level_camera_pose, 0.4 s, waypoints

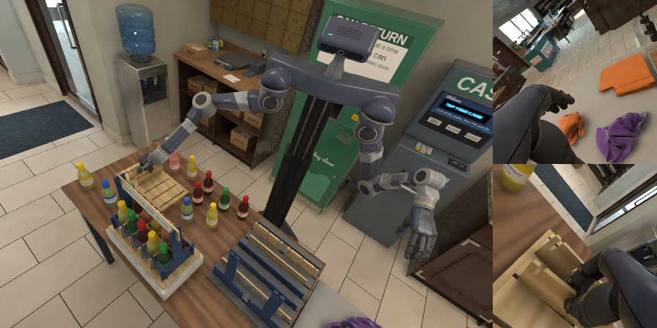R -368 941 885, 2 98 17, -83 -8 55, 1, tips 15 37 124, 23 54 125, 6 52 125, -10 43 56, -22 42 51. L 649 666 412, -7 97 -23, 29 24 93, 96, tips 15 12 123, 21 -106 124, 4 -106 125, -13 -107 122, -28 -104 102. Base. Camera 1013, 11 67 73, 99 -15 0
R408735471502598517417492555001t500500500i500500500m500500500r500500500l500500500 L662666353493597477529524593096t500500500i500500500m500500500r500500500l500500500 B500500500

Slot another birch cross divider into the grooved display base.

R407735472507599513417499556000t499509497i499497499m500494497
